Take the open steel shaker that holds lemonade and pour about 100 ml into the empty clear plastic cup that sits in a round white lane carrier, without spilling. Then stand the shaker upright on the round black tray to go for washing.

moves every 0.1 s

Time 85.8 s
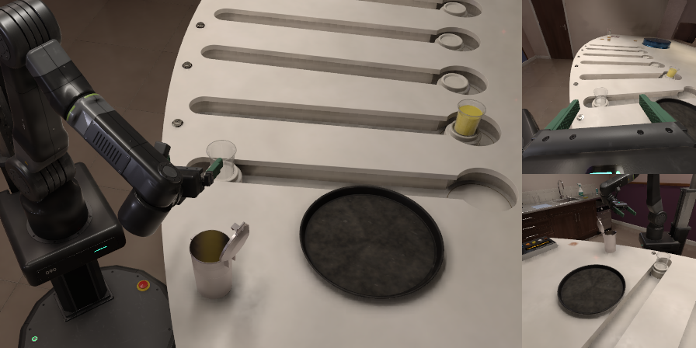C544 R464710473526534590596485478110e395632471

R499500500
R497502495500503500500
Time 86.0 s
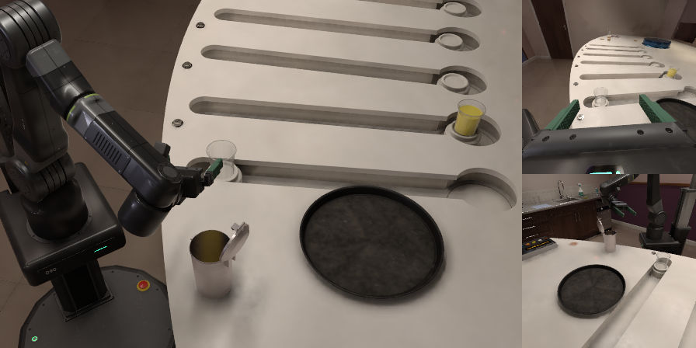C544 R464710472527534590596485477110e395632471

R493507487500507501500
R489512478500511502500
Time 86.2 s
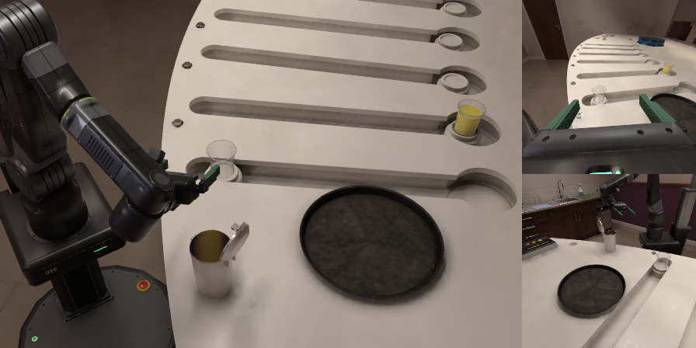C544 R462712468532534588595486470110e394632470

R487517471500515503500
R486519468500517504500
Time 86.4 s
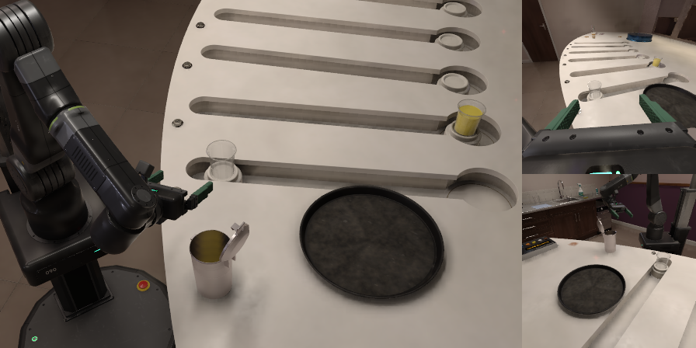C544 R460716461542535584590489459110e393632468

R487520468500517504500
R488521469500517504500
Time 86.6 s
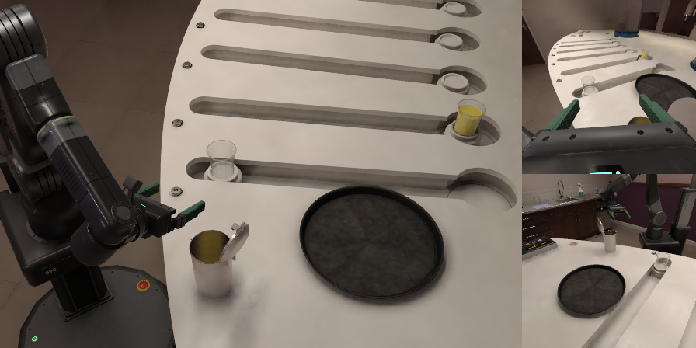C544 R457721454552536578584492447110e391632465

R489522470500517504500
R491523472499517504500
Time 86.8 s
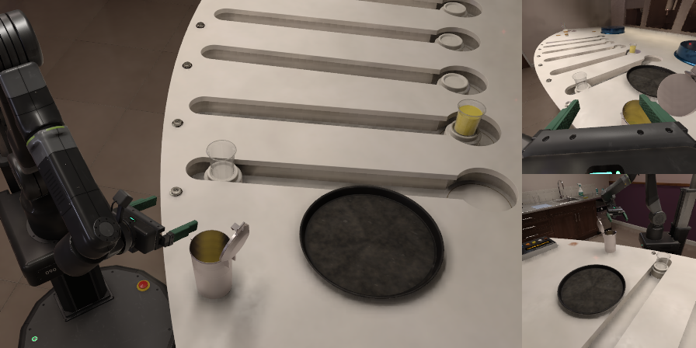C544 R455726447561537570577494436110e390633462

R493523473499517504500
R495524475500517504500
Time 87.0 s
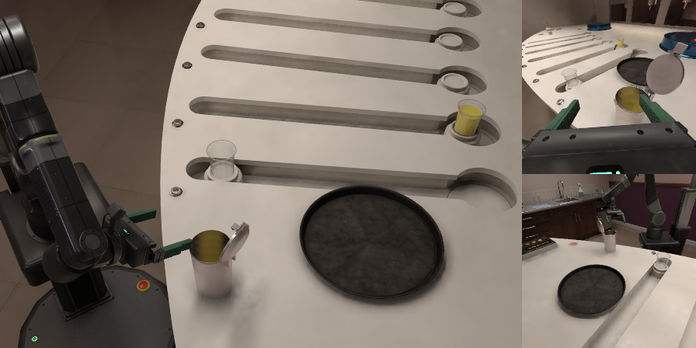C544 R454731441568539561568496427110e389634459

R497525478500518504500
R502527482499518504500
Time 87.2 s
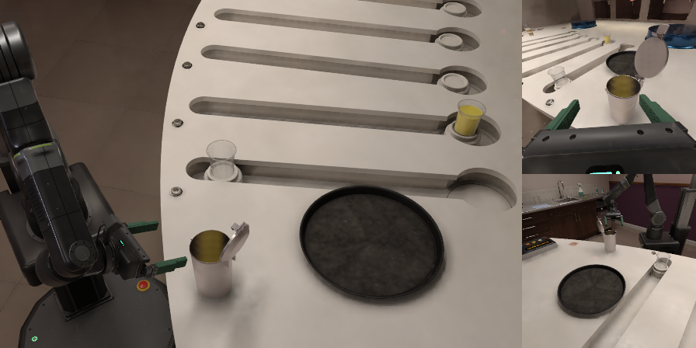C544 R453737436575541551557498418110e389635456

R506529487499517504500
R509526493500514504500
